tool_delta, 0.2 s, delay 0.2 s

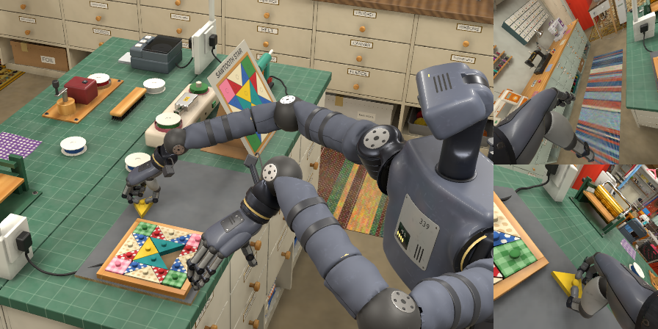R -280 1185 1569, -1 100 0, -100 -1 -3, 6, tips 18 32 106, 18 61 108, 7 44 74, -10 41 66, -21 39 60. L -35 893 984, 0 100 0, 94 0 35, 96, tips 15 12 123, 21 -106 124, 4 -106 125, -13 -107 122, -28 -104 102. Camera 2064, 1 56 83, 100 -1 0

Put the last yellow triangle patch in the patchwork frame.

R500500500500500500496t500503498i500494498m500500499r500500499l500500499 L500500500
